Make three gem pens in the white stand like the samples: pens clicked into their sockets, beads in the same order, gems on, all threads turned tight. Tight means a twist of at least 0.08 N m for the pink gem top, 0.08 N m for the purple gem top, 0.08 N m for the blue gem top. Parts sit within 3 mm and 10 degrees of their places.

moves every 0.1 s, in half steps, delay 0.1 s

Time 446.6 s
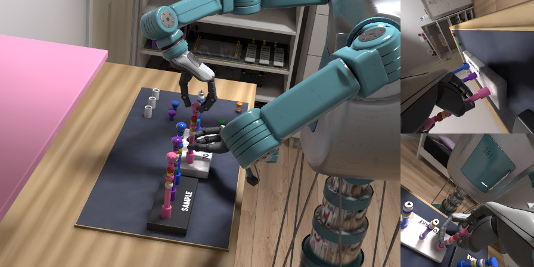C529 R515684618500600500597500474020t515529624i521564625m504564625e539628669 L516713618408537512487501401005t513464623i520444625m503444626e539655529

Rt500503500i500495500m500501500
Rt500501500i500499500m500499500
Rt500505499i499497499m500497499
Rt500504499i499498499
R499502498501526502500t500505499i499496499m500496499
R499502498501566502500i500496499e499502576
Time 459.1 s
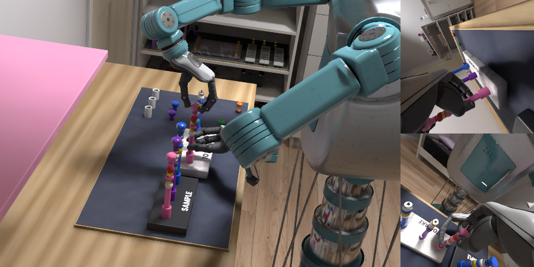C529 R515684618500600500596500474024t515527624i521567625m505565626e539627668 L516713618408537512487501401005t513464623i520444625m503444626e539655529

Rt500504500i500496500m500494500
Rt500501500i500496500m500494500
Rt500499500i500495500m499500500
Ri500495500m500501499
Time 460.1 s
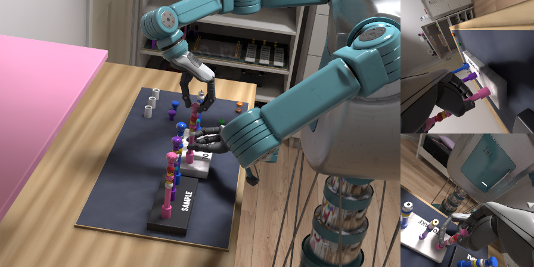C529 R515684618500600500596500473017t515529624i521562625m504561626e539627669 L516713618408537512487501401005t513464623i520444625m503444626e539655529

R500502500500598500500t500506498i500496499
R500502500500604500500t500507499i500495499m501495498
R497502499498604501500t500508498e520494606
R497500499498604501500
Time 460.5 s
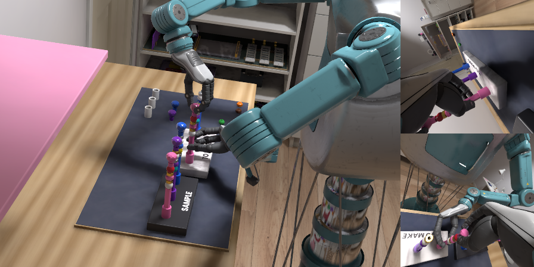C529 R515684618500600501563501422016t515530624i521562625m504561626e541629688 L516713618408537512487501401005t513464623i520444625m503444626e539655529

R498500501497598499500
R497502499497588499500m500494498e514452550
R497502499498582501500
R498500501500574500500e504430509
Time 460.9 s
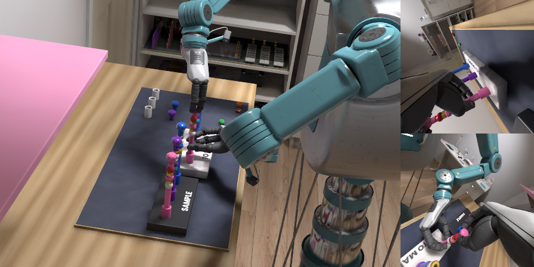C529 R515684617500600501499501400016t515530624i522561625m504561626e544623703 L516713618408537512487500401005t513464623i520444625m503444626e539655529

R498502501499568498500
R498502501500566500500
R498502501500574500500
R498502501498582501500
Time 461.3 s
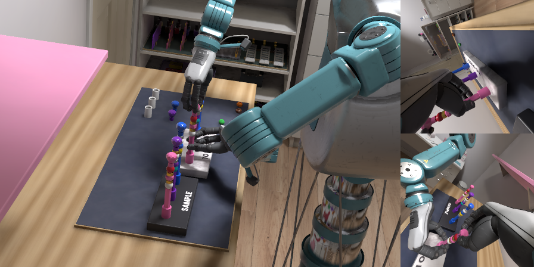C529 R515684617500600501450501413016t516530624i522561625m504561626e545613704 L516713618408537512487501401005t513464623i520444625m503444626e539654529

R498502501498592501500e486530467
R496500502500598500500
R496500500500602500500
R496502502501604502500e479522413
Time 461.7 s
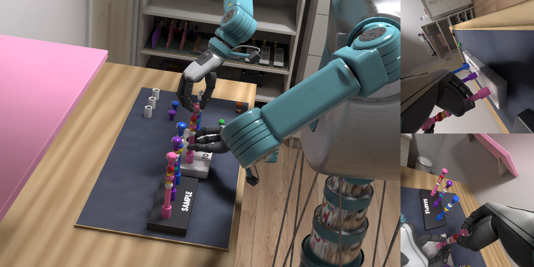C529 R515684617501600500408500461016t516530624i522561625m504561626e542618699 L516713618408537512487501401005t513464623i520444625m503444626e539655529

R496502502503604501500
R496502502502604499500
R499500503500578500500e496520432
R501500502501538502500
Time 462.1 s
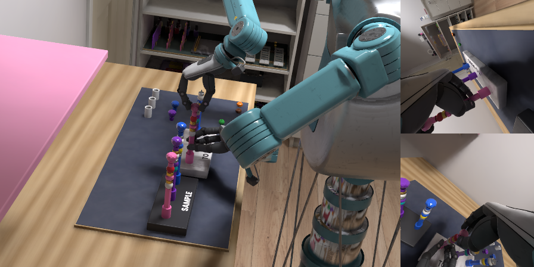C529 R514684617501600500406501534016t515529624i521560625m504560626e539624681 L516713618408537512487500401005t513464623i520444625m503444626e539655529

Rt500507498i500498499m500496498
Rt500506499i500499499
hold
Rt500505499m500497499
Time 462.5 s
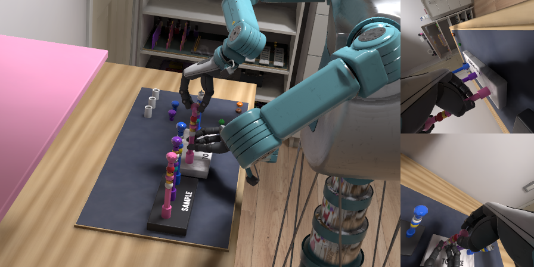C529 R514684617500600500413500549017t515528625i522561625m504560626e539625677 L516713618408537512487501401005t513464623i520444625m503444626e539655529

R498500501500498500500t500502500i500499500m500499500
R498500501500486500500t500499500i500500501m500501500
R500502500500452500500t500499500i500501500m500501500
R500502500500416500500t500498500i500502500m500502500
R500500500500400500500t500498500i500503500m500503500e511474584
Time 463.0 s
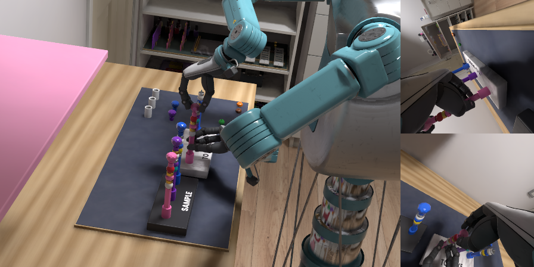C529 R514684617500600500407500536019t516527625i522562625m504561626e539624680 L516713618408537512487501401005t513464623i520444625m503444626e539655529

R503500501499396498500t500494499i500507500m500508499
R502500499499396498500t500496499i500507500m500509499e520474580
R502500499500398500500t500498500
R500498500500404500500m500503500
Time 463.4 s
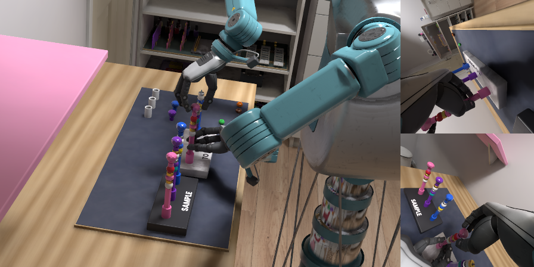C529 R515685617500600501407501464030t515523624i522568625m504568625e542619698 L516713618408537512487500401005t513464623i520444625m503444626e539655529

R500498500499410498500t500501500e512450523
R500500500497420499500
R498498501497432499500i499500500
R496500502500438500500
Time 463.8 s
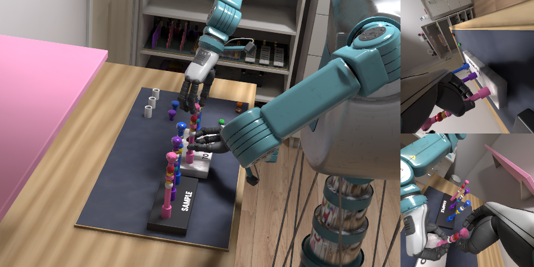C529 R515684617500600501448501415032t515523624i522570625m504571625e545610703 L516713618408537512487501401005t513464623i520444625m503444626e539654529

R496498500500438500500e498550505
R499500498500430500500e498588501
R501502502500422500500e496592484
R501500502500412500500
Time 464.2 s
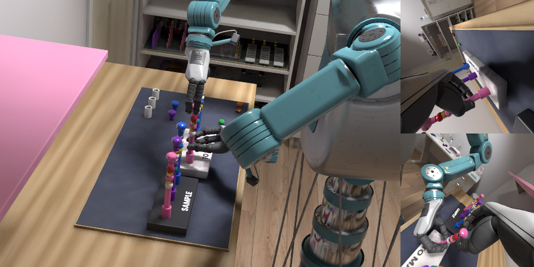C529 R515684617500600501492501400032t515523624i521570625m504571625e544619704 L516713618408537512487500401005t513464623i520444625m503444626e539655529

R501502502500402500500 Lt503469485i500521490m502512494
R498500501500398500500
R500502500500396500500
R500502500500396500500e486494387
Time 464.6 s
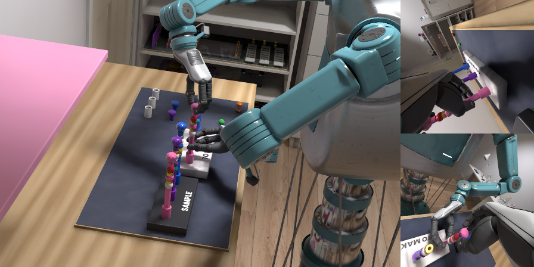C529 R515684618500600500556500417032t515523624i521570625m504571625e541629691 L516713618408537512488501401005t513464623i521444625m505443626e539655529

R498500501501398502500
R496498502503426501500
R498500501503466501500
hold
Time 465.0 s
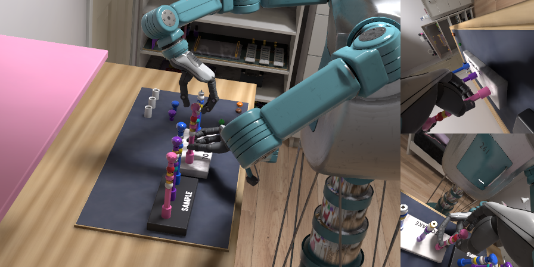C529 R515684618501600499595499470032t515523624i521570625m504571625e539628670 L516713618408537512488501401005t514464623i521444625m505443626e539655529

hold
hold
Rt500503500i500497500m500496500
Rt500504500i500496500m500495500
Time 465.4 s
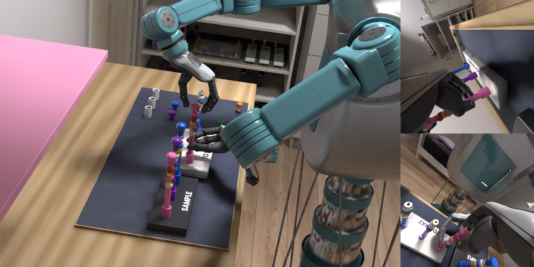C529 R515684618500600500596499474032t515523624i521570625m504571625e539628669 L516713618408537512488501401005t514464623i521444625m505443626e539655529

Ri500496500m500495500 Lt504469485m500513493
Rt500504500i500496500m500495500
Rt500503500i500496500m500495500
Rt499503500i500496500m500495500
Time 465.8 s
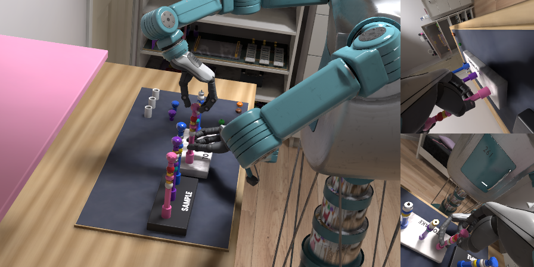C529 R515684618500600500596500474022t516528624i521565625m504564625e539628669 L516713618408537512488501401005t514464623i521444625m505444626e539655529

Rt499504500i500495500m500495500
Rt499500500i500499500m500499500
Rt500504499i500498499m500499499
Rt501508497i500496498m500498498
R498502501500512500500t501508498
R499502498500550500500t501508498i500495499m500496499
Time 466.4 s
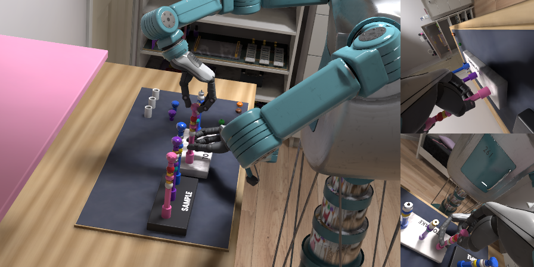C529 R515684618500600500596500474018t515529624i521563625m504562625e539628669 L516713618408537512488501401005t514464623i521444625m505444626e539655529

R499502498501584502500t501505499i500496499m500497499e500502595
R500502500500600500500
R500502500499604498500t500506499i500495499
R497500499498604501500t501507499e522492601
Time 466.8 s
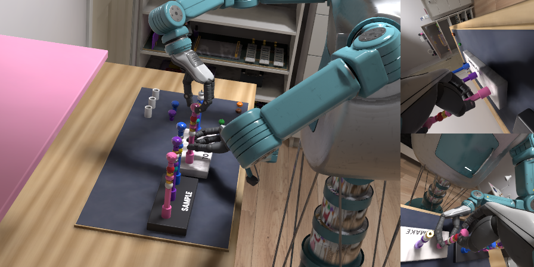C529 R515684618499600501571501430017t516530624i521562625m504561625e540628685 L516713618408537512488501401005t514464623i521444625m505444626e539655529

R497500499498602501500i499495499
R499502498498592501500m501497499e518462564
R497502499498584501500i499494498e510444541
R497502499500578500500 Lt505469484
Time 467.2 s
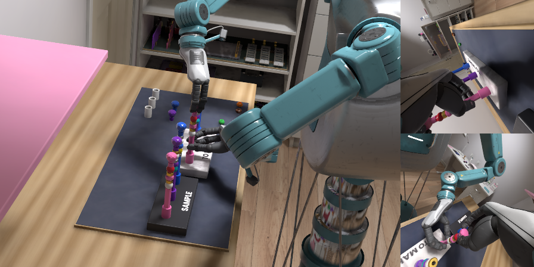C529 R515684617500600501507501400017t516530624i521562625m504561625e544624702 L516713618408537512488501401005t514464623i521444625m505444626e539655529

R498502501499570498500e502438504
R498502501499566498500
R500502500499568498500
R498502501500578500500
